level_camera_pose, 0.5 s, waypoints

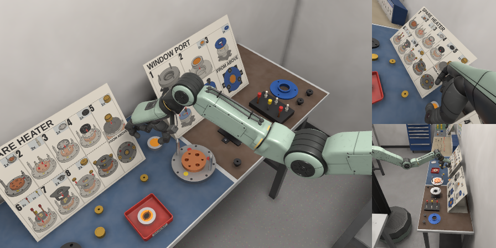R -119 872 682, 1 100 -1, -95 1 30, 38, tips 19 17 138, 20 95 139, 8 53 90, -13 48 79. Camera 1899, 0 76 65, 100 0 0
R470718420501600499405501530038t500500500i500500500m500500500r500500500

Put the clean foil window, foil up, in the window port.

R471720444500600500408500539038
